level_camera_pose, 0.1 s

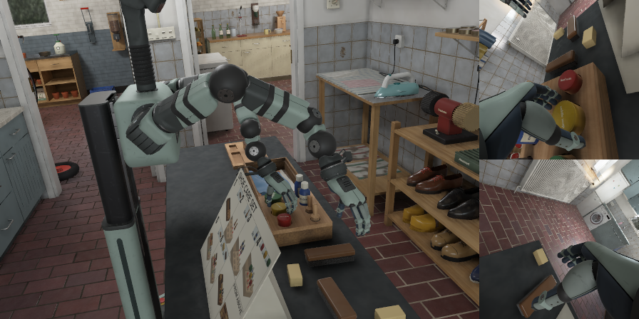R 233 530 816, 0 100 0, 48 0 -88, 76, tips 13 -5 105, 18 84 105, 3 84 105, -11 84 102. L 79 645 1104, 0 100 0, -75 0 66, 68, tips 13 1 105, 18 -80 106, 3 -80 105, -10 -80 103. Base. Camera 728, -3 39 92, 100 8 0
R558632454500600500548500412076t500500500i500500500m500500500r500500500 L520661526500600500425500566068t500500500i500500500m500500500r500500500 B500500500

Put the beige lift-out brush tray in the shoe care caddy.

hold
